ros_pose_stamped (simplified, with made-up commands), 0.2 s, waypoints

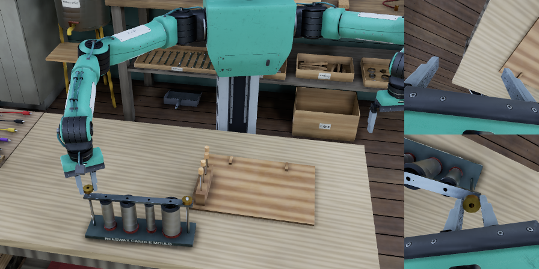R 710 -560 951, 0 1 -100, 30 -95 -1, 28. L 622 356 1048, 0 0 -100, 0 -100 0, 110. Camera 1808 -307 1923, -81 6 -59, 8 100 -1
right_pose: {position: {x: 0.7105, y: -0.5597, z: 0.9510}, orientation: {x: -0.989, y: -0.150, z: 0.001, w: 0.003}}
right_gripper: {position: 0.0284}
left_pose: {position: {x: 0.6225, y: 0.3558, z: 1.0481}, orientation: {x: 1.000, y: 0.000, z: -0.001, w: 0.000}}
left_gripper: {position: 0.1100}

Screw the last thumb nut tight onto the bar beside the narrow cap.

right_pose: {position: {x: 0.7106, y: -0.5589, z: 0.9436}, orientation: {x: -0.989, y: -0.150, z: 0.001, w: 0.003}}
right_gripper: {position: 0.0000}
left_pose: {position: {x: 0.6224, y: 0.3559, z: 1.0480}, orientation: {x: 1.000, y: 0.000, z: -0.001, w: 0.000}}
